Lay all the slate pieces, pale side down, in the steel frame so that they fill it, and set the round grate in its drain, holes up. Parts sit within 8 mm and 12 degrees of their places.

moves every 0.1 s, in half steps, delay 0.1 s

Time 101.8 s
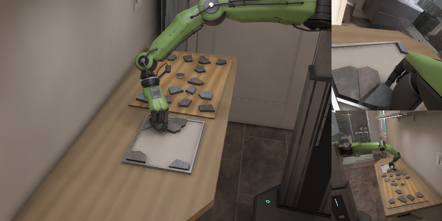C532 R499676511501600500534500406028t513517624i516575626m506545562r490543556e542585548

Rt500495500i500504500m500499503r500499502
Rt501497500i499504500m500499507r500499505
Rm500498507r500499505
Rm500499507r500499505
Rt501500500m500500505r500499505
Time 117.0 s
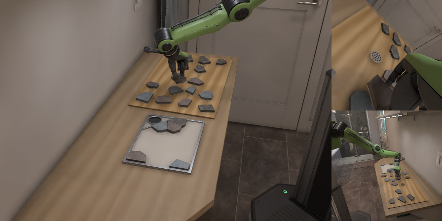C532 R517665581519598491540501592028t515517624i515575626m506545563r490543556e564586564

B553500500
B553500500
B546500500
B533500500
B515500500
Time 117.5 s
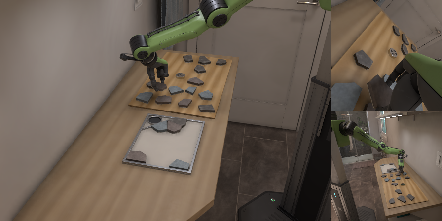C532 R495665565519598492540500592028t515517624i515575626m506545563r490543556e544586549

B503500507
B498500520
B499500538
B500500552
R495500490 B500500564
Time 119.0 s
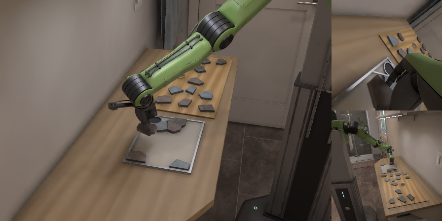C532 R489665491521598501496500600028t515517624i515575626m506545563r490543556e539586498

R499500502
hold
hold
hold
hold
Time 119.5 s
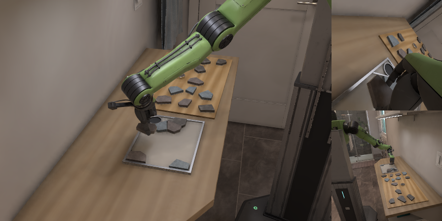C532 R489665492521598501496500600028t515517624i515575626m506545563r490543556e539586498

R500494497t503518497
R498488493
R500488494
R500494497
hold
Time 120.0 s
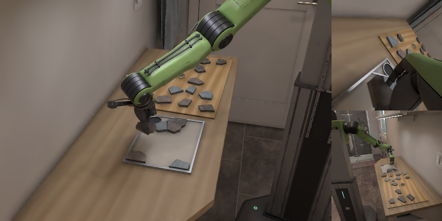C532 R488663491521598501496500600028t516517624i515575626m506545563r490543556e539586499

hold
R500504500
R500516500e502520501
R501534498e502538501
R501548498e500548500
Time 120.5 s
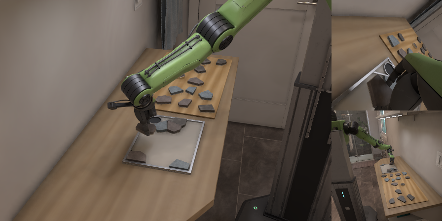C532 R488666491521598501496500600028t516517624i515575626m506545563r490543556e539587498

R498550499t500518496e500546497
R500546500e500548500
R500534500e500542503
R500516500e500524503
hold
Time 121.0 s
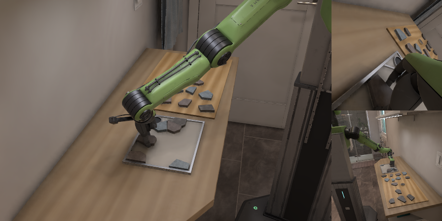C532 R488677491521598501496500600027t515518624i515575626m506545563r490543556e539599499

hold
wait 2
R500500500
R497500500
hold
Rt500513498i501486497
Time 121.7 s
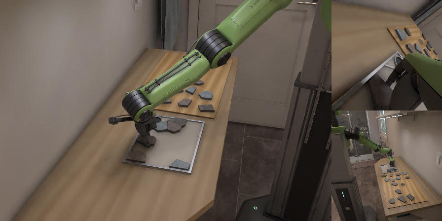C532 R488677491521598501496500600027t515518624i515575626m506545563r490543556e539600498

R500500500t500504500i500495500
Rt500499500i500501500
Rt500498500i500502500
Rt500497500i500503500
Rt500496500i500504500
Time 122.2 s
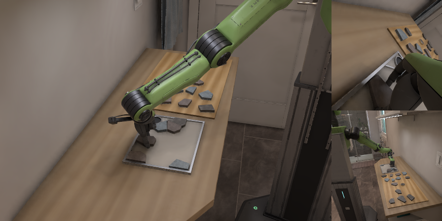C532 R488677491521598501496500600030t515515624i515577626m506545563r490543556e538600498

Rt500495500i500505500m500499505r500498504
Rt500497500m500498507r500499505
Rm500498508r500499505
Rm500500506r500499505
R500498500m500501505r500499505
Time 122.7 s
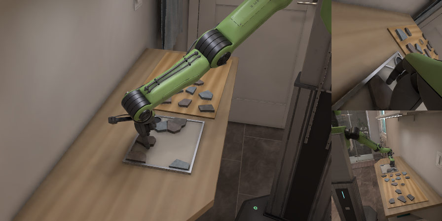C532 R488677491521598501496500600037t515511624i515582626m506543569r490542561e538600498

R500490500r500499504
R500480500503500500500
R500472500503500500500
R500468500504500498500
R500464500504500498500
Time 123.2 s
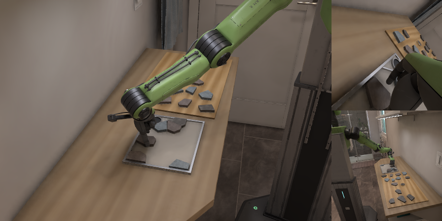C532 R488673491521598502496498600038t515511624i515583626m506544574r490540566e539600500

R501466498504500501500
R501478498
hold
hold
hold
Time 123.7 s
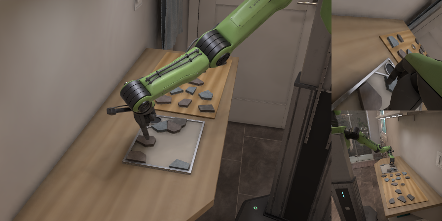C532 R488667491521598505496496600038t515511624i515583626m506544574r490540566e539601502

B500500497
B500500490
B500500479
R500500503 B500500467
R499500504 B500500456
B500500447
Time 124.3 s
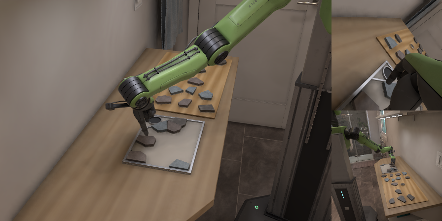C532 R487667499521598504501496600038t515511624i515583626m506544574r490540566e538601508

B500500439
B500500431
R502500501 B500500425
R500500503 B500500421
B500500418
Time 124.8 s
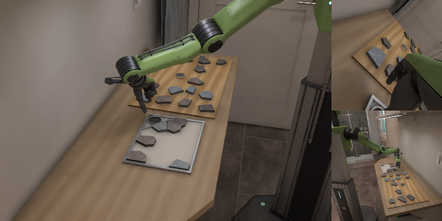C532 R487667540521598499527496596038t515511624i515583626m506544574r490540566e539601539

B500500417
R501500498500500500500 B500500418
B500500418
B500500422
B500500428
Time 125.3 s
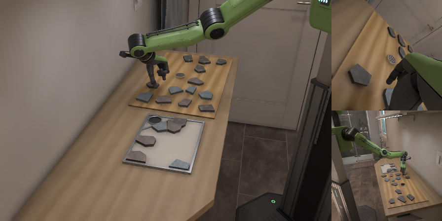C532 R499667582520598493551496586038t515511624i515583626m506544574r490540566e547601563

B500500435
B500500444
R500498497 B500500452
B500500462
B500500473
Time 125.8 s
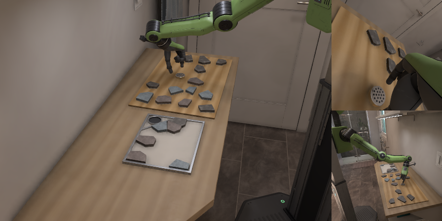C532 R516667613518598488569496572038t515511624i515583626m506544574r490540566e560601584

B500500485
R498500496
hold
R500498497
hold
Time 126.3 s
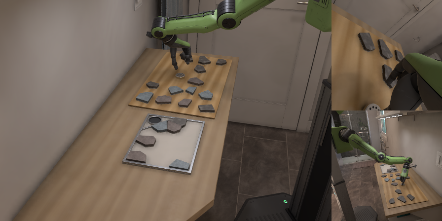C532 R521667619517598487573496568038t515511624i515583626m506544574r490540566e563601589

R502500501
hold
hold
hold
R505496522510510503500t500502500i500499500
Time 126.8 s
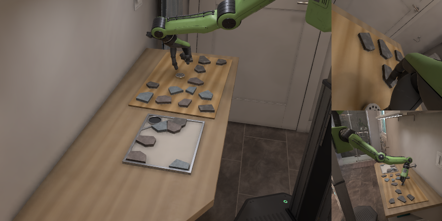C532 R522667619517598488573496568038t515511624i515583626m506544574r490540566e564601589

R511492549519522508500t501508500i501493500m500500499r500500499
R516488574529532512500t500503500i500497500m499500500r500499500
R518484587534538516500t501510499i501491499m500500498r500500498
R521484589537542518500t500497500i500503500m500500501r500500501
R523480590538542520500
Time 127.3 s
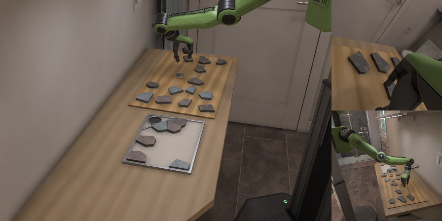C532 R524665636507600506588491547027t516518624i515576625m506544573r490540565e564599594

R525478587538542520500
R528478584538540520500
R526482572534534519500
R520486557525526514500
R511490530513514509500
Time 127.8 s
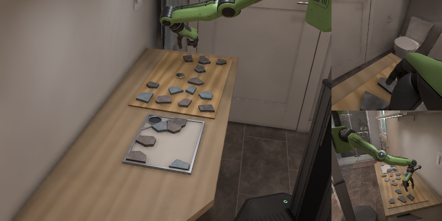C532 R530660658497593537599498512035t515513624i515581626m506544574r490540566e566594602

hold
R500500500
hold
hold
R501500498
R501508498e500512500
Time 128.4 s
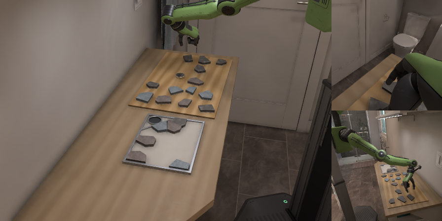C532 R531659661497591540600500508035t515513624i515581626m506544574r490540566e566592603

R501524498e500526500
R500542500e498538499
R498554499e498546499
R498556499e500548497
R500550500e500548500
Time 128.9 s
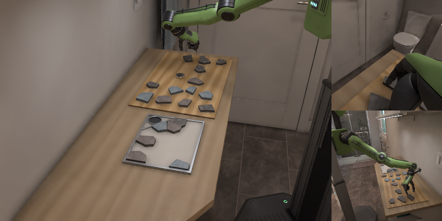C532 R531667661496592540600500509035t515513624i515581626m506544574r490540566e566599603

R500542500e502546501
R500532500e502544504
R500516500e503528503
hold
R500498500
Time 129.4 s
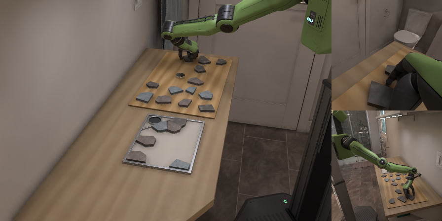C532 R531677661497591540600500508035t515513624i515581626m506544575r490540566e566610603

hold
hold
Rt500504500i500497500
Rt500506500i500495500
hold
Rt500504500i500494500
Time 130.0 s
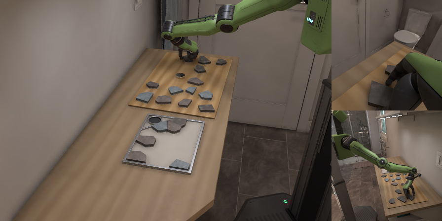C532 R531676661497591540600500508031t515515624i515579626m506544574r490540566e566610603

Rt500504500i500494500
Ri500494500
Rt499500500i500499500
Rt500505499i500493498m500500499r500500499
Rt500512498i501487497m500500497r500500497
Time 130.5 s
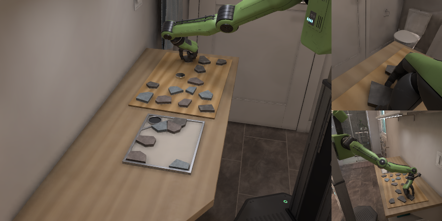C532 R531676661497591540600500508025t515519625i515573626m506544574r490540566e566610603

Rt501518496i502482495
Rm500500497r500500497
Rt501518496i502483496m500500497r500500497
Rm500500497
Rm500500497r500500497
Rm500500497r500501497
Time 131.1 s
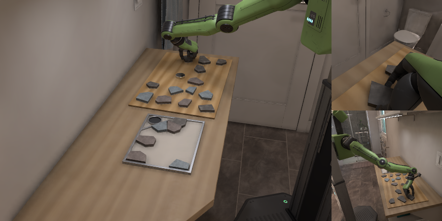C532 R531676661497591540600500508022t515520624i515572625m506544569r490540561e566610603

R500498500
R500488500501500498500m500500497r500501497
R498476499503500497500
R501464498502502494500m500500497r500501498
R498456499502500494500
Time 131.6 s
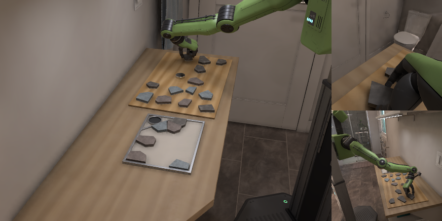C532 R531673661498591541600499509022t515520624i515572625m506544565r490542557e567610604

R487464500503486497500
R474478499503470500500t502517496m500501499r500501499
R467484493503454503500
R459482486504442501500
R461484478504436501500
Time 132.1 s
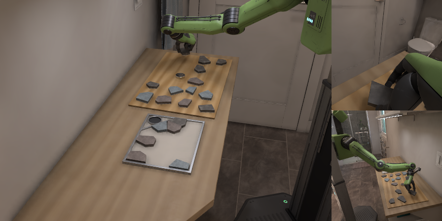C532 R525666660489590542595497532023t515520624i515572625m506545563r490543555e573613607

R467486471507436501500
R470490464507434501500
R473492461507434501500
R477494459507436501500
R478496458507436501500
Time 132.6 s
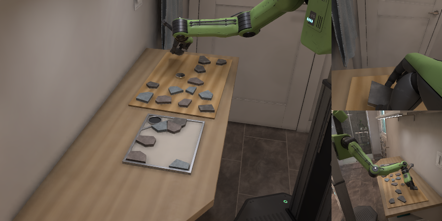C532 R516663652466588534561493579023t515520624i515572625m506545563r490543555e589619613

R482500453507436501500
R483500452507434501500
R487502450507436501500
R490502447507436501500
R494502442506436500500
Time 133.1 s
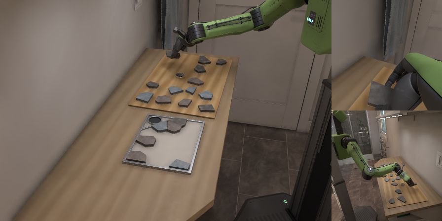C532 R512663639451586515509487599023t516520624i515572625m506545563r490543555e604615621

R495502438505434497500
R499504436505434497500
R505504433504436495500
R510502430502436494500
R513502429502436491500
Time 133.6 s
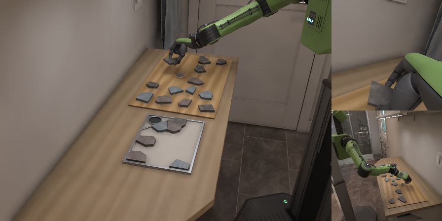C532 R512663622452587490452483586023t516520624i515572625m506545563r490543555e611602631

R517502428503436490500
R520502427503436490500
R523500427502436488500
R525498427502436488500
R530496425502436488500
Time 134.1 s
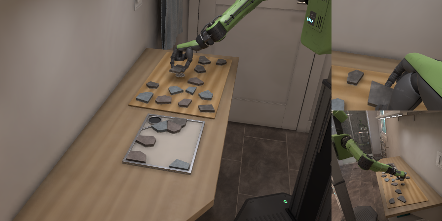C532 R518664602472591470412487545023t516520624i515572625m506545563r490543555e608586637

R531494427502436488500
R534492429501436490500
R538490430501434490500
R544488433498434490500t500517496
R548486438497436492500
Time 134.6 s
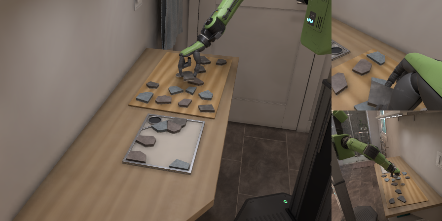C532 R528662583500593464401496489023t516520624i515572625m506545563r490543555e596570637

R544486448495446493500
R537486463495458493500
R523490480497474495500
R509496492
hold
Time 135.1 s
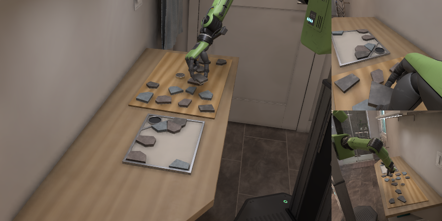C532 R538660573519591464412500453023t515521624i515572625m506545563r490543555e586561634

hold
hold
B500500506
B500500518
B500500534
B500500548
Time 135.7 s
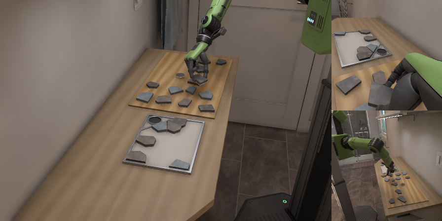C532 R536659570520591465413500450023t515521624i515572625m506545563r490543555e583561632

R498498496 B500500559
R498498496 B500500567
B500500574
B500500578
B500500577
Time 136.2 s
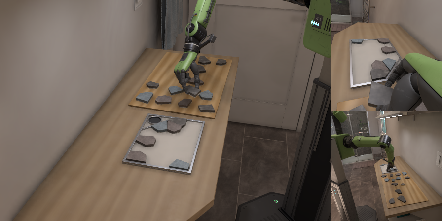C532 R527659543528591470427500432023t515521624i515572625m506545563r490543555e560561616

B500500575
B500500569
B500500561
Rt502517496 B500500550
B500500537
